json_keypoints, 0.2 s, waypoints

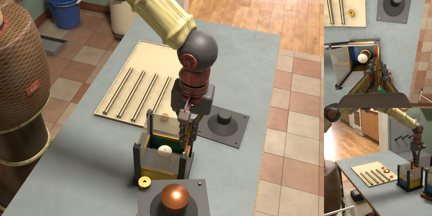R 779 -24 168, 1 0 -100, 97 23 1, 2. Base. Camera 977 -569 881, -31 62 -72, 88 47 2
{"arm": {"points": [778.3, -24.0, 288.0, 768.8, -26.8, 167.9, 789.7, -21.8, 168.1]}, "base": [0.0, 0.0, 0.000]}

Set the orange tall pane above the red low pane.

{"arm": {"points": [778.6, -25.2, 287.7, 763.3, -27.5, 167.6, 795.0, -20.0, 167.8]}, "base": [0.7, -0.1, 0.000]}
